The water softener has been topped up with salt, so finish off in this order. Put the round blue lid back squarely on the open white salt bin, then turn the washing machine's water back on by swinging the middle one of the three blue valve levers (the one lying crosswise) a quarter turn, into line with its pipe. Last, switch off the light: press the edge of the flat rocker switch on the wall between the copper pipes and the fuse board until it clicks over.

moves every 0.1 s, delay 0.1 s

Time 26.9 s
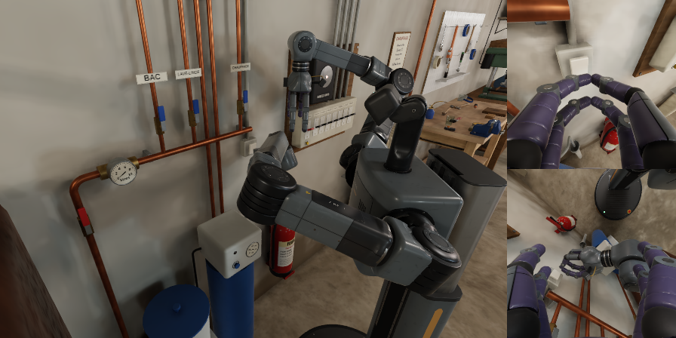C528 R541583502500600500494500400151t522413676i522587676m478587676r478413676e638555525 L510633534473534590596500528000t522507676i522491676m478492675r478507676e508581374

L486500517t500498499
L489499513i500504498r500497498
L492499508
L495500505
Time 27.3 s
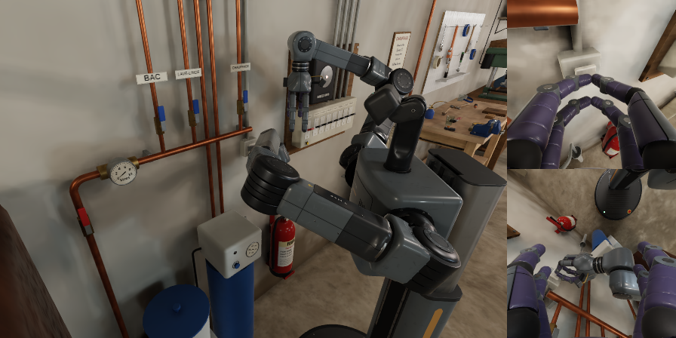C528 R541583502500600500494500400151t522413676i522587676m478587676r478413676e638555525 L504633540473534590596500528000t522507676i522492676m478492675r478508675e510580379

L495500505m500503499
L495500505
L496500504
hold
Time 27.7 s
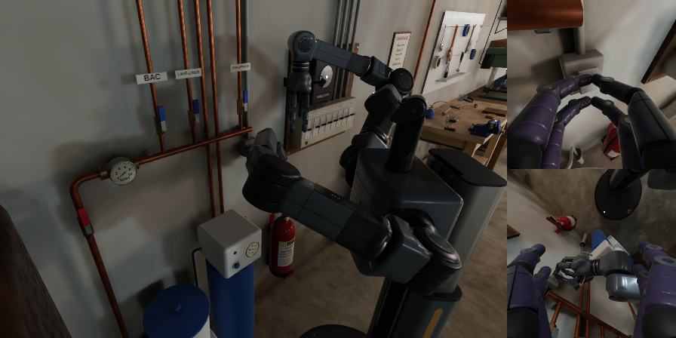C528 R541582502500600500494500400151t522413676i522587676m478587676r478413676e638555525 L503633542473534590596500528000t522508676i522493675m478492675r478508675e510580381

hold
Li500502500
Lt500498499
L501500499
L506500494i500501500
L513500485t500501499i500499499m500500499r500499499
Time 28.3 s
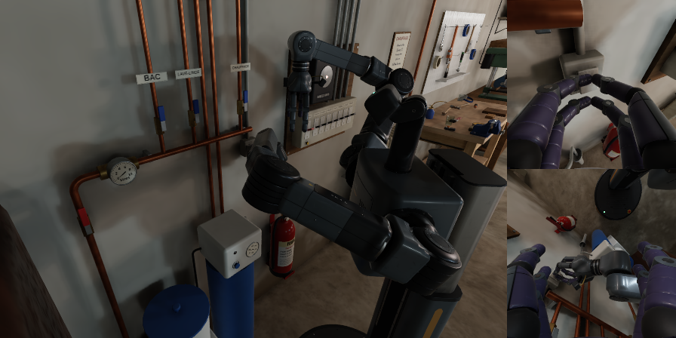C528 R541583502500600500494500400151t522413676i522587676m478587676r478413676e638555525 L504633541473534590596500528000t522508676i522492676m478492675r478508675e510581380

L520499477t500512500i500488501m500489501r500511501
L523499472t500524500i500475501m500477501r500524501
L524499471t500526500i500473501m500474501r500526501e496498479
L524500472t500517500i500481500
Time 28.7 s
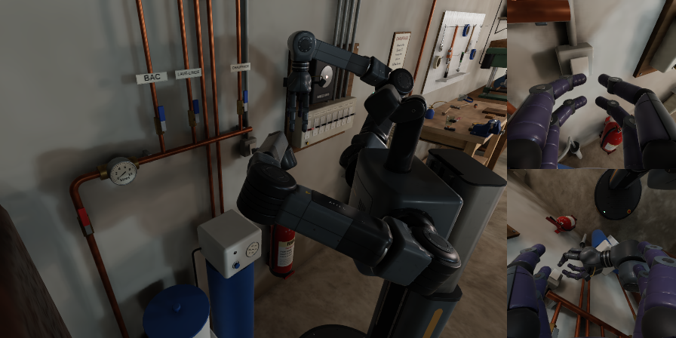C528 R541583502500600500494500400151t522413676i522587676m478587676r478413676e638555525 L513633529473534590596500528038t522529676i522472677m478473676r478527676e507581370

L524500474i500492500m500491500
L521501477t500501500i500498500
L516501482
L510500489t500499500
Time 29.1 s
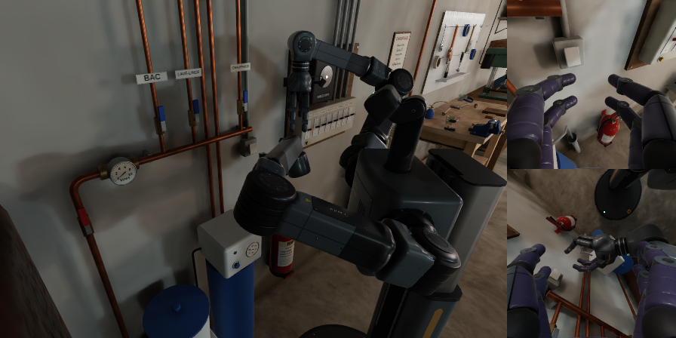C528 R541583502500600500494500400151t522413676i522587676m478587676r478413676e638555525 L523633520473534590596500528053t522536676i522464677m478465676r478535676e506582363

L504500495
Li500501500
Lt500499500i500501499m500501500r500499500
hold
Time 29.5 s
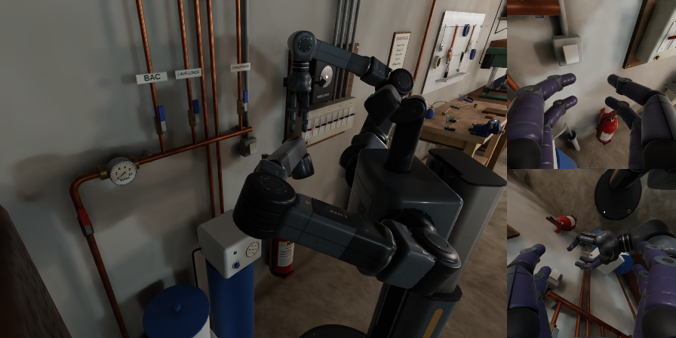C528 R541583502500600500494500400151t522413676i522587676m478587676r478413676e638555525 L524633518473534590596500528051t522535676i522465676m478465676r478535676e506582362

hold
hold
hold
hold
hold
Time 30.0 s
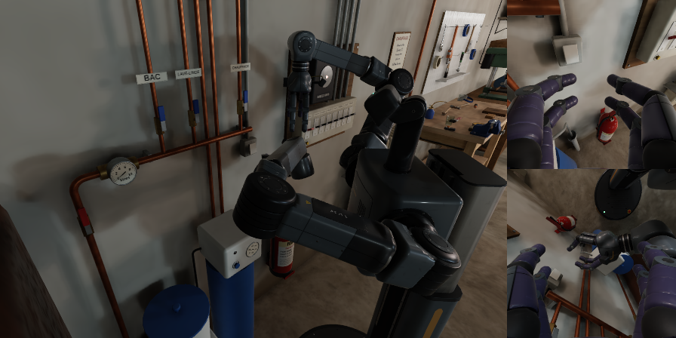C528 R541583502500600500494500400151t522413676i522587676m478587676r478413676e638555525 L524633518473534590596500528050t522535676i522465676m478466676r478535676e506582362

hold
hold
hold
hold
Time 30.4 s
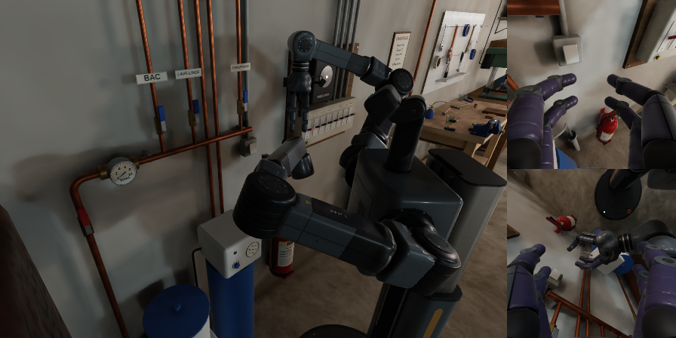C528 R541583502500600500494500400151t522413676i522587676m478587676r478413676e638555525 L524633518473534590596500528050t522535676i522465676m478466676r478535676e506582362

hold
hold
hold
hold
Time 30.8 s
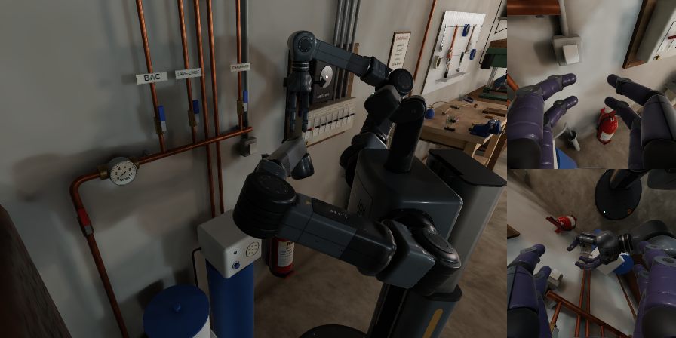C528 R541583502500600500494500400151t522413676i522587676m478587676r478413676e638555525 L524633518473534590596500528050t522535676i522465676m478466676r478535676e506582362

done
